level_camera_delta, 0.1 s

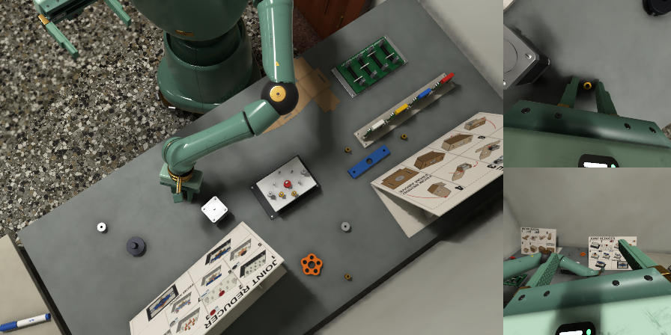R -288 722 424, 67 14 -73, -70 -22 -68, 110. L -202 1224 194, -10 93 -36, -97 -1 24, 32. Base. Camera 1241, 0 98 22, 100 0 0

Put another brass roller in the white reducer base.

R500500500500500500500 L500500500500500500468 B500500500
